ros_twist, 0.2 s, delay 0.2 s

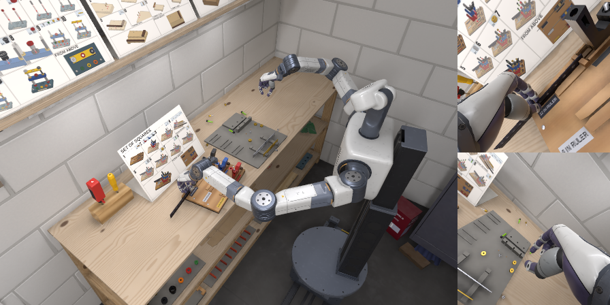R 560 -281 292, 5 -1 -100, 99 -10 5, 8, tips 15 30 124, 16 63 125, 6 44 74, -10 40 66, -21 39 59. L 757 270 47, -1 12 -99, -95 30 5, 0, tips 16 -40 125, 21 -54 126, 5 -52 124, -12 -47 121, -27 -50 109. Base. Camera 216 1123 1253, 26 -67 -70, -93 -36 -1

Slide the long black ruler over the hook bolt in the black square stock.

right_twist: {linear: {x: 0.000, y: 0.000, z: 0.000}, angular: {x: 0.00, y: 0.00, z: 0.00}}
right_gripper: {position: 0.008}
right_thumb: {thumb_x: 0.000, thumb_y: 0.000, thumb_z: 0.000}
right_index: {index_x: 0.000, index_y: 0.000, index_z: 0.000}
right_middle: {middle_x: 0.000, middle_y: 0.000, middle_z: 0.000}
right_ring: {ring_x: 0.000, ring_y: 0.000, ring_z: 0.000}
right_little: {little_x: 0.000, little_y: 0.000, little_z: 0.000}
left_twist: {linear: {x: 0.000, y: 0.000, z: 0.000}, angular: {x: 0.00, y: 0.00, z: 0.00}}
left_gripper: {position: 0.000}
left_thumb: {thumb_x: 0.000, thumb_y: 0.000, thumb_z: 0.000}
left_index: {index_x: 0.000, index_y: 0.000, index_z: 0.000}
left_middle: {middle_x: 0.000, middle_y: 0.000, middle_z: 0.000}
left_ring: {ring_x: 0.000, ring_y: 0.000, ring_z: 0.000}
left_little: {little_x: 0.000, little_y: 0.000, little_z: 0.000}
cmd_vel: {linear: {x: 0.000, y: 0.000}, angular: {z: 0.00}}
